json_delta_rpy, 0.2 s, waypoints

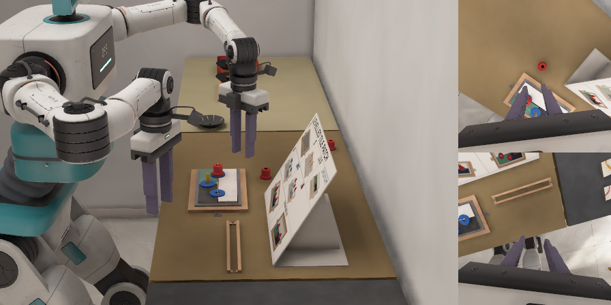R 295 -199 112, 0 0 -100, -33 -95 0, 51. L 442 165 83, -1 1 -100, 76 -65 -2, 36. Base. Camera 578 -1612 822, -9 92 -39, 100 9 -1

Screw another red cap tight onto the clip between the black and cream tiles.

{"right": {"position": {"x": 0.0, "y": 0.2, "z": 0.1}}, "left": {"position": {"x": 8.5, "y": 3.1, "z": -1.0}, "rotation": {"roll": 0.2, "pitch": -0.5, "yaw": 16.5}}, "base": {"forward": -0.2, "left": 0.0, "turn_left": 0.0}}
